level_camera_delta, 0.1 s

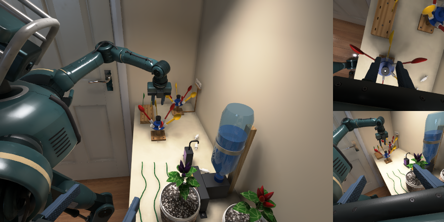R -104 301 179, 21 24 95, 98 -2 -21, 110. L -30 421 776, -8 94 32, 99 3 15, 36. Base. Camera 619, 2 52 85, 100 -4 0

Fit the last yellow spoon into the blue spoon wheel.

L488505552489500498500 B500500500
